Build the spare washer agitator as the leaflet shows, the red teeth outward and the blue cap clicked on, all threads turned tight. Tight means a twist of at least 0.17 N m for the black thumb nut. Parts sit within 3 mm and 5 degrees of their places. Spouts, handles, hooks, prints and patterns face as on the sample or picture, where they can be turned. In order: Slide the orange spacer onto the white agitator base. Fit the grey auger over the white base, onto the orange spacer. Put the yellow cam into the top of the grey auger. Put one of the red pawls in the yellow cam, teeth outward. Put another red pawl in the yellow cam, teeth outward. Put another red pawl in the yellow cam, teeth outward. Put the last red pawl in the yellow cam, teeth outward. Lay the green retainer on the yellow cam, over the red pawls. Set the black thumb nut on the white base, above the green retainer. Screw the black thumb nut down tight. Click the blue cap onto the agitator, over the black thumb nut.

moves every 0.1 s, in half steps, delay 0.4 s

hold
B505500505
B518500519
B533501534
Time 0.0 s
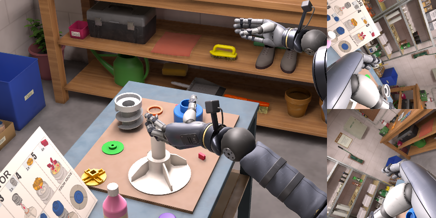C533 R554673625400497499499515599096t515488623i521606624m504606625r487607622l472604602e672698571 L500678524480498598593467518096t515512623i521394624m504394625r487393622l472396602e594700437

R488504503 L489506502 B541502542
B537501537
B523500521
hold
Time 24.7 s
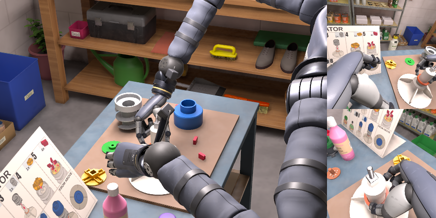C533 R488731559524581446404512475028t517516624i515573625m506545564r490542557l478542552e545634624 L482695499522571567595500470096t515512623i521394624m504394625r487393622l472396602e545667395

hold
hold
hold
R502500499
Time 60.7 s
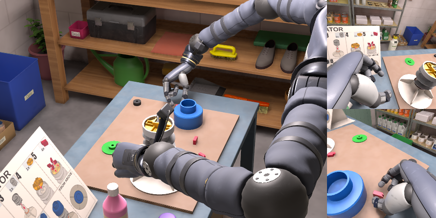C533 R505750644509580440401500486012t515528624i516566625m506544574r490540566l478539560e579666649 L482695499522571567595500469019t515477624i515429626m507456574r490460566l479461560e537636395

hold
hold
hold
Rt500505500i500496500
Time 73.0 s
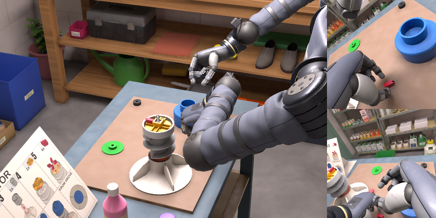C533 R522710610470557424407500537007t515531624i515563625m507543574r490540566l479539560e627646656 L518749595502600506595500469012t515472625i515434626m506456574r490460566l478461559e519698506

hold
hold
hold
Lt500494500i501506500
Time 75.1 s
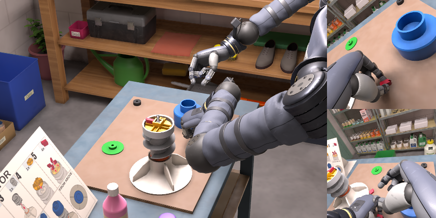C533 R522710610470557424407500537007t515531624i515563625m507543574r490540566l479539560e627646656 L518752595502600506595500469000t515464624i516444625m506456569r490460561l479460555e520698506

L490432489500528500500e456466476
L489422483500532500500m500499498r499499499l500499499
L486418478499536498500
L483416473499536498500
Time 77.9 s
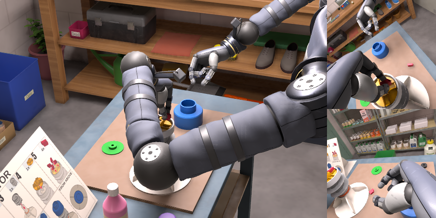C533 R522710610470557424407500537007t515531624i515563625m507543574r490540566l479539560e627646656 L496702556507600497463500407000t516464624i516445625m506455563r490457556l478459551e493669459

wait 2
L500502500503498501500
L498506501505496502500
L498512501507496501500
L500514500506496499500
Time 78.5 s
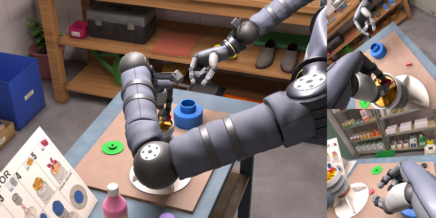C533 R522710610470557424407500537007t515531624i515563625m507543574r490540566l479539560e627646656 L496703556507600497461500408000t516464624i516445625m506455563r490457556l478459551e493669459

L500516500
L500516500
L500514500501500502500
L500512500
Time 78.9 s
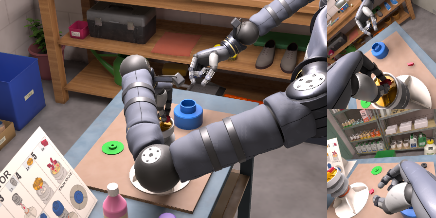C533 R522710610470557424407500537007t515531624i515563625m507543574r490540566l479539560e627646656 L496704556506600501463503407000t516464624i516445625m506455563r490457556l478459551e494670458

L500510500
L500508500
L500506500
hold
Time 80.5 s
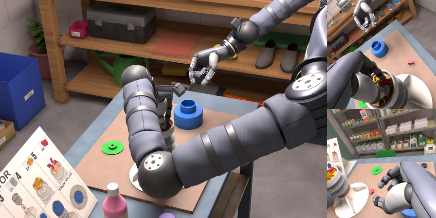C533 R522710610470557424407500537007t515531624i515563625m507543574r490540566l479539560e627646656 L496709556506600502464504407004t516467624i516441625m506455563r490457556l478459551e495673456

L500494500m500500502r500500502
L501488502m500500502l500500502
L506480508500502500500m500500502r500500502l500500502
L513474516498506501500m500500502r500500502
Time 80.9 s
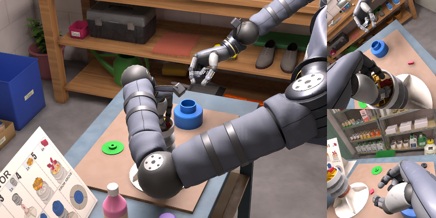C533 R522710610470557424407500537007t515531624i515563625m507543574r490540566l479539560e627646656 L496709556506600502464504407008t516469624i515436626m507457570r490459562l478460556e495673456

L528476535499514503500m500499502
L545488551500520504500r500501501l500501501
L561510561502526508500
L568532561505528513500
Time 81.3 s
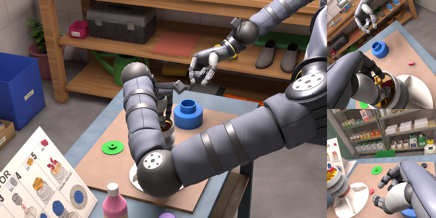C533 R522710610470557424407500537007t515531624i515563625m507543574r490540566l479539560e627646656 L497706557506600502463504407008t516469624i515436626m507457573r490459565l478460558e494672459

L569556550508528516500l501500500e510524549
L564572536513526520500
L554586521517522523500
L545594508519520524500
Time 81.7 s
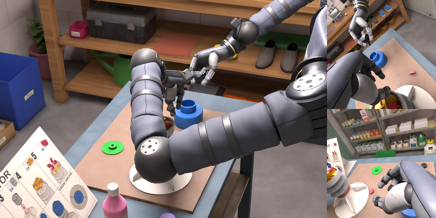C533 R522710610470557424407500537007t515531624i515563625m507543574r490540566l479539560e627646656 L505705566503600502451503413008t516469624i515436626m507457574r490459566l478461559e493672469

L535592498519516524500
L524586490521510523500
L515574485519506519500
L509558486515504515500
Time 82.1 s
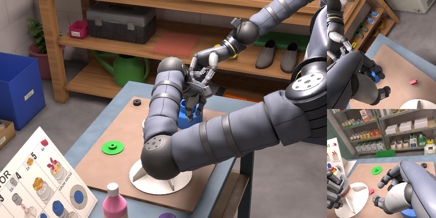C533 R522710610470557424407500537007t515531624i515563625m507543574r490540566l479539560e627646656 L519722576487598512434501425008t516469624i515436626m507456574r490460566l479461559e498682475

L503538489509504509500
L503522494505502504500
L501510497
L499502498501500502500
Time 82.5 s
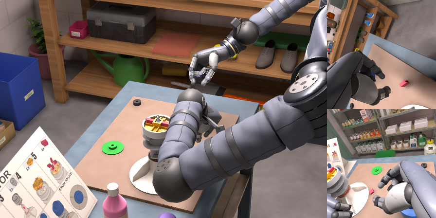C533 R522710610470557424407500537007t515531624i515563625m507543574r490540566l479539560e627646656 L523738575475593526428500430008t516469624i515436626m507456574r490460566l479461559e502690470

L499500498
hold
Lt500503500i500498500
L501504502
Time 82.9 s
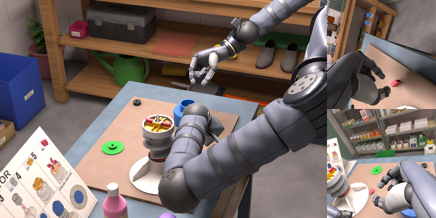C533 R522710610470557424407500537007t515531624i515563625m507543574r490540566l479539560e627646656 L524743573471591530427500431008t516469624i515436626m507456574r490460566l479461559e504693466

L499510503
L498520501
L498526501
L499526503
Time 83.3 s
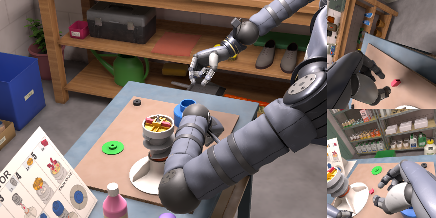C533 R522710610470557424407500537007t515531624i515563625m507543574r490540566l479539560e627646656 L524744573471591531427500431011t515471624i515435626m507456574r490460566l479461559e504693466

L499524503
L499520503
L498514501
L498510501
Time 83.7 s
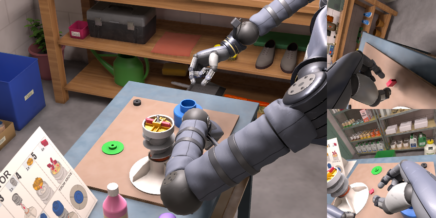C533 R522710610470557424407500537007t515531624i515563625m507543574r490540566l479539560e627646656 L523748574471591530427500431012t515472624i515434626m507456574r490460566l479461559e506694467

hold
hold
L500500500
hold
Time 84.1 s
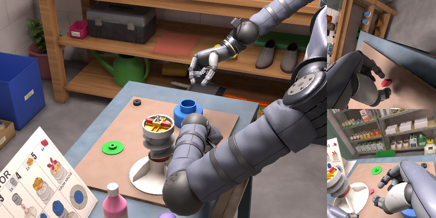C533 R522710610470557424407500537007t515531624i515563625m507543574r490540566l479539560e627646656 L523752574471591530427500431012t515472624i515434626m507456574r490460566l479461559e506695467

hold
Lt500495500i500505500
hold
Li500506500
Lt500496500i501506500
Lt500496500i501506500
Li501506500
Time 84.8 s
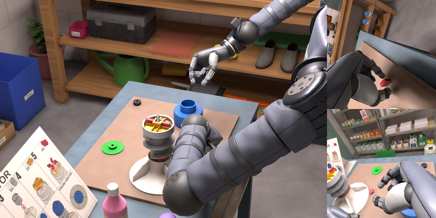C533 R522710610470557424407500537007t515531624i515563625m507543574r490540566l479539560e627646656 L523752574471591530427500431011t515472624i515435626m507456574r490460566l479461559e506696468

Lt499496500i500506500
Lt500497499i501505498
Lt501492497i502508496m500500497r500500498l500500498
Lt502488496i502511495r500500497
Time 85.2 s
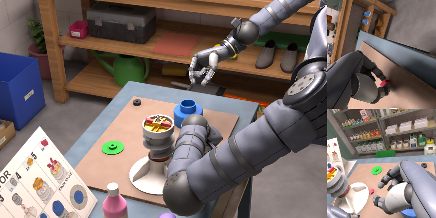C533 R522710610470557424407500537007t515531624i515563625m507543574r490540566l479539560e627646656 L523752574471591530427500431002t516466624i516443626m507456574r490460566l479461559e506696468

Lm500500497l501500497
Lm500500497r500500497
L500498500m500500497r500500497l501499497
L500494500m500500497r500500497
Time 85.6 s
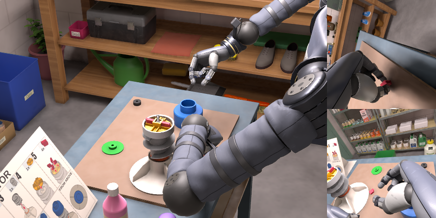C533 R522710610470557424407500537007t515531624i515563625m507543574r490540566l479539560e627646656 L523752574471591530427500431000t515465624i517445625m507456573r490460565l479461558e506696468

L499486498502502499500
L502474495503506501500m500500497r500500497l500500498
L501458488504512503500
L500442479505520504500
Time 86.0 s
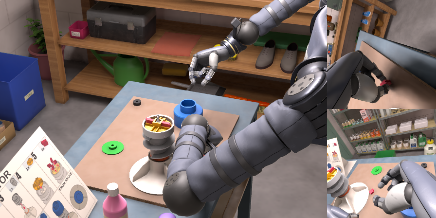C533 R522710610470557424407500537007t515531624i515563625m507543574r490540566l479539560e627646656 L523752574471591530427500431000t515464624i516445625m507456569r490460562l479461556e506696468

L499430471505526504500m500500497r499499498l500499499
L496420466506532503500
L488416464506534503500
L480414463506536503500m500499499r500499499l500499499
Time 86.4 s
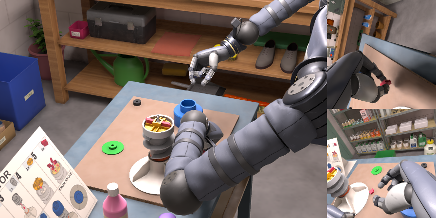C533 R522710610470557424407500537007t515531624i515563625m507543574r490540566l479539560e627646656 L523746573472590534424500435000t515464624i516445625m507456566r491460559l479460553e504693466

L474414464503536501500
L467416463502538499500
L458422463499538498500r500499499
L450426465497538499500
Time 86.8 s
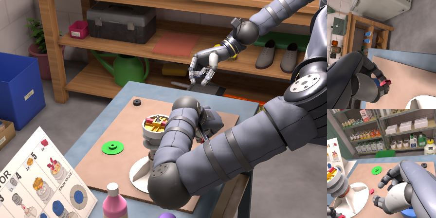C533 R522710610470557424407500537007t515531624i515563625m507543574r490540566l479539560e627646656 L522728566478587544410500456000t515464624i516445625m507456564r490459557l479459552e497679458

L441434470496536500500e483456511
L436444473493536499500
L434458478491536500500
L433472483489536501500
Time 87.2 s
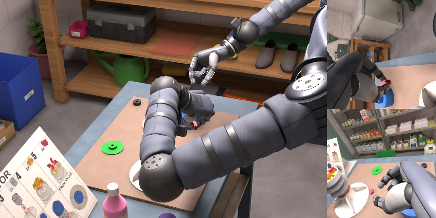C533 R522710610470557424407500537007t515531624i515563625m507543574r490540566l479539560e627646656 L516712559489586550402500478000t515464624i516445625m507455563r490458556l478458551e495673455

L434488490491536500500
L441502495492534502500
L453514500494530501500
L465520502496524502500
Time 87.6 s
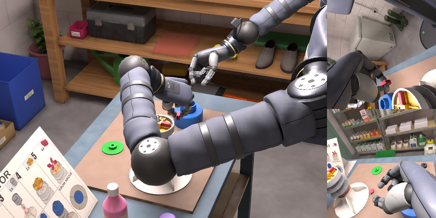C533 R522710610470557424407500537007t515531624i515563625m507543574r490540566l479539560e627646656 L502699552504588547400500509000t515464624i516445625m507455563r490458556l478458551e491663461

L478522505498518501500
L486516503498512501500
L494508501
hold
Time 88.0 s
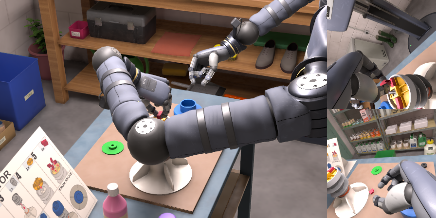C533 R522710610470557424407500537007t515531624i515563625m507543574r490540566l479539560e627646656 L492699551513590541405500530000t515464624i516445625m507455563r490458556l478458551e490661470

hold
L500502500
L500506500500498500500
L502510499501496497500
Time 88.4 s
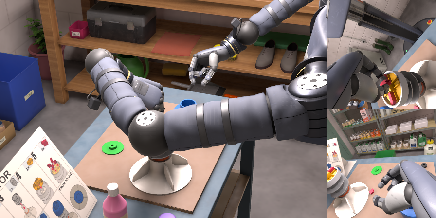C533 R522710610470557424407500537007t515531624i515563625m507543574r490540566l479539560e627646656 L489703552517591539408501539000t515464624i516445625m507455563r490458556l478458551e490661476

L502514499501496497500
L502516499
L500516500500498500500e498500501
L500514500
L500510500
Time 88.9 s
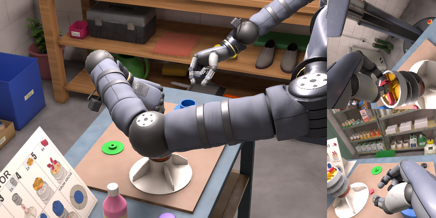C533 R522710610470557424407500537007t515531624i515563625m507543574r490540566l479539560e627646656 L489704552517590539407501537000t515464624i516445625m507455563r490458556l478458551e491663475

L500510500
L500508500
L500506500
L500504500
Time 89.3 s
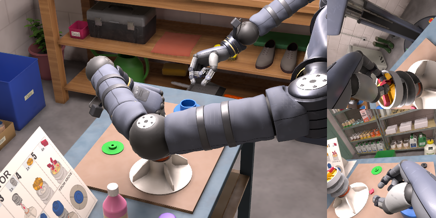C533 R522710610470557424407500537007t515531624i515563625m507543574r490540566l479539560e627646656 L489707552517590540407501536000t515464624i516445625m507455563r490458556l478458551e491663475

hold
L502502499
hold
hold
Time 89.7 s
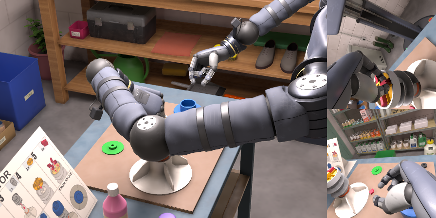C533 R522710610470557424407500537007t515531624i515563625m507543574r490540566l479539560e627646656 L489709552517590540407501536000t515464624i516445625m507455563r490458556l478458551e491664475

Rt500495500i500505500 Lt502492497i501508497
Lt501497499i501503499
Lt500501500i500499500
Lt500502500i500498500
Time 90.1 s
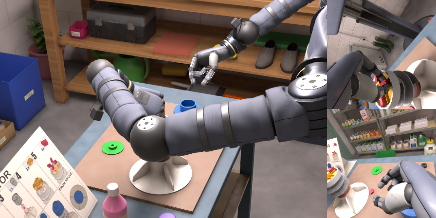C533 R522710610470557424407500537007t515531624i515563625m507543574r490540566l479539560e627646656 L489709552517590540407501536000t515464624i516445625m507455563r490458556l478458551e491664475

Lt500503500i499497500
Lt500504500i499496500
Lt500504500i499493500m500502503r500500503l500502504
Lt500502500m500501504r500501504l500501503
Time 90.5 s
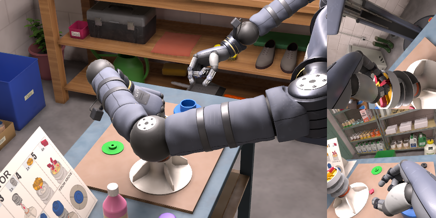C533 R522710610470557424407500537014t515526624i516568625m507543574r490540566l479539560e627646656 L489709552517590540407501536001t515466624i516444625m507455563r490458556l478458551e491664475

Li500497500m499501508r500502507l501502506
Lr500500504
R499500498 L500498500m500500503r500500504l500500503
R495502496502496499500 L500494500m500500502r500500502l500500502
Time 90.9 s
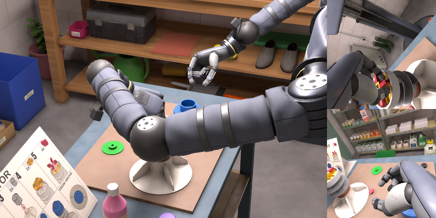C533 R522710610470557424407500537015t515526624i516568625m507543574r490540566l479539560e627646656 L489710552517590540407501536008t515470624i515438625m507456565r490458558l478460553e491664475

R490506494502490499500 L500490500m500500502r500500502l500500502
R476514488504482498500 L500484500498496501500r500500502
R465522480508474498500 L500482500496490500500m500500502r500501501
R452532473510468497500 L499484498492482502500r500501501
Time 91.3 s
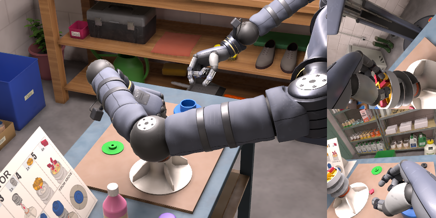C533 R522710610470557424407500537015t515526624i516568625m507543574r490540566l479539560e627646656 L489709552517590540407501536009t515470624i516436625m506457571r490459563l478460558e491664475

R445542468510466497500 L501490497490474503500
R440550464509466500500 L500494496488468504500
R439554462509464500500 L502496495488466502500
R439558462509464500500 L501494493487464500500e499490471
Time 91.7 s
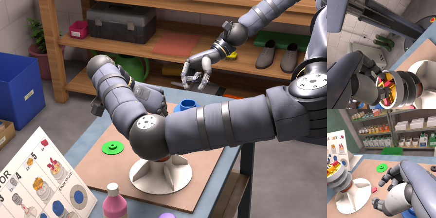C533 R517714607483561423402500522015t515526624i516568625m507543574r490540566l479539560e617645658 L489706552514591538405502531008t515470624i516436625m506457573r490459566l478461559e491663474

R438560463510466502500 L503494492487464500500
R440562464511466503500 L501496488488464499500
R446558465511466503500 L501496488487466498500
R454554468511466503500 L498494488487466498500
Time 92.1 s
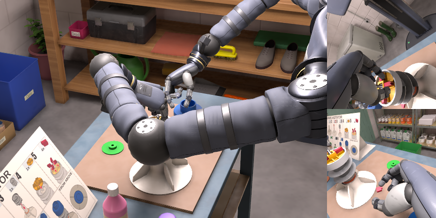C533 R503726598506566425400500492015t515526624i516568625m507543574r490540566l479539560e587651654 L489705551503595531400502504008t515470624i516436625m506457574r490460566l478461559e490661468

R460550471511466503500 L498494488487464498500
R470542477509468504500 L499494485486464496500
R478532484507472505500 L498494483488466495500e501486472
R488520490506480503500 L498494483488466495500
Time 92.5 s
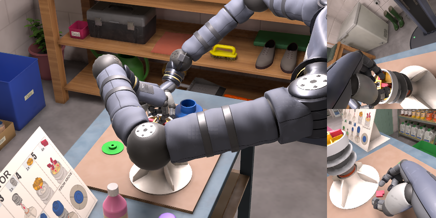C533 R493738592522571433405500469015t515526624i516568625m507543574r490540566l479539560e570657646 L489704548498597522402502482008t515470624i516436625m506457574r490460566l478461559e490661464

R495512494505488502500 L499494480488466495500
R499504498503494501500 L498494479487464493500
L498492479489464492500
L495492478491466491500
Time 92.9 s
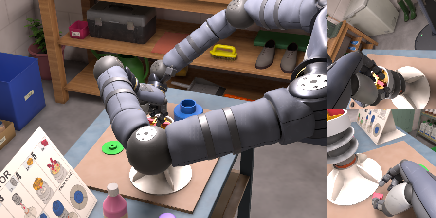C533 R488746588533575444414500449015t515526624i516568625m507543574r490540566l479539560e556665634 L488703544496599512410502457008t515470624i516436625m506457574r490460566l478461559e490659458

L494494476491466491500
L496494475491464491500
R500500500 L496494475492464489500e509488466
L496494475492466489500e509484466
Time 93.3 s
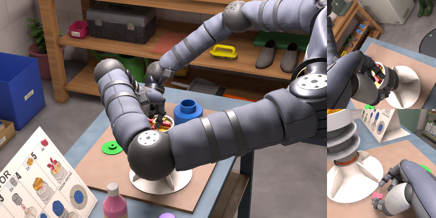C533 R488747587535576446416500445015t515526624i516568625m507543574r490540566l479539560e553667631 L487702540499600503425501434008t515470624i516436625m506457574r490460566l478461559e491657451

L496494475493468490500
L498496483496480493500
hold
hold
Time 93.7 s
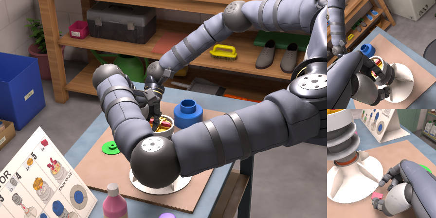C533 R487747587535577446416500445015t515526624i516568625m507543574r490540566l479539560e553667631 L486700533508600497447501415008t515470624i516436625m506457574r490460566l478461559e494654443

hold
L497498490497486495500
L494496476495470491500
L495494469496464488500
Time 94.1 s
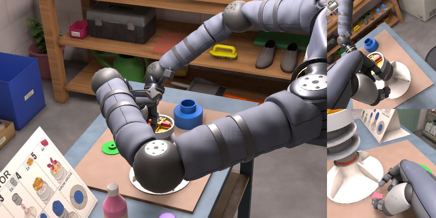C533 R487747587535577446416500445015t515526624i516568625m507543574r490540566l479539560e553667631 L486700531511599496455501411008t515470624i516436625m506457574r490460566l478461559e495654440

L495494469495464487500
L494494471497466486500
L494494471498466488500
R500500500 L496494471498466488500
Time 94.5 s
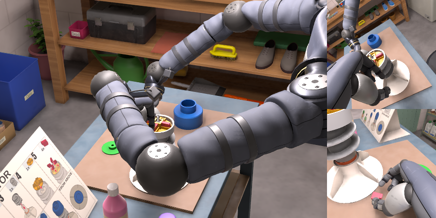C533 R487747587535576446416500445015t515526624i516568625m507543574r490540566l479539560e553667631 L486699528516599495468501405008t515470624i516436625m506457574r490460566l478461559e496653436

L496496471500464487500
L496496471502464486500
L495496469502466486500e529490460
L494494471502466486500
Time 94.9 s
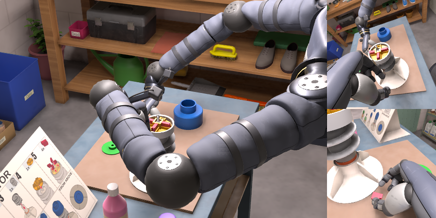C533 R487747587535576446416500445015t515526624i516568625m507543574r490540566l479539560e553667631 L485698522526596499493501400008t515470624i516436625m506457574r490460566l478461559e500653428

L494494471502464487500
L497498472502464487500
L497498472505466488500
L497498472507466487500
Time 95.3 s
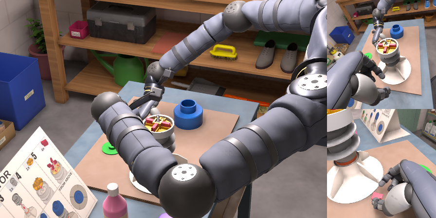C533 R487747587535577446416500445015t515526624i516568625m507543574r490540566l479539560e553667631 L484697516536593508519501402008t515470624i516436625m506457574r490460566l478461559e506652419

L497496472507466487500
L498496474507466487500
L498498474508464489500
L499500476508464489500
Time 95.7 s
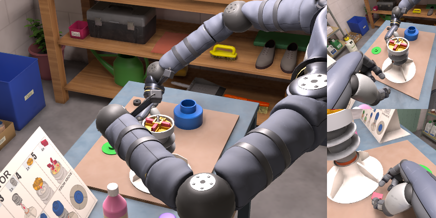C533 R487747587535576446416500445015t515526624i516568625m507543574r490540566l479539560e553667631 L483696510541588523547501412008t515470624i516436625m506457574r490460566l478461559e515650409

L500500478509466491500
L500498478509466491500
L500498479511464492500
L501500481511464492500
